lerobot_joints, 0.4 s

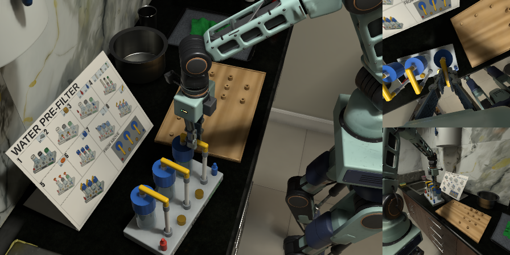R joints -32 24 -14 98 6 59 36, 486 168 205, 0 -1 -100, -35 -94 1, 12. Torso joints 406. Base. Camera 370 883 1082, 11 -65 -75, -98 -17 0
{"j1.pos": -31.6, "j2.pos": 24.0, "j3.pos": -14.2, "j4.pos": 98.1, "j5.pos": 6.2, "j6.pos": 59.1, "j7.pos": 35.6, "grip.pos": 9, "t1.pos": 406.1, "forward.pos": 0.0, "left.pos": 0.0, "turn_left.pos": 0.0}

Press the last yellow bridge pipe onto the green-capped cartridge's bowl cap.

{"j1.pos": -31.5, "j2.pos": 24.4, "j3.pos": -14.1, "j4.pos": 98.7, "j5.pos": 6.3, "j6.pos": 58.6, "j7.pos": 35.5, "grip.pos": 0, "t1.pos": 404.2, "forward.pos": 0.0, "left.pos": 0.0, "turn_left.pos": 0.0}
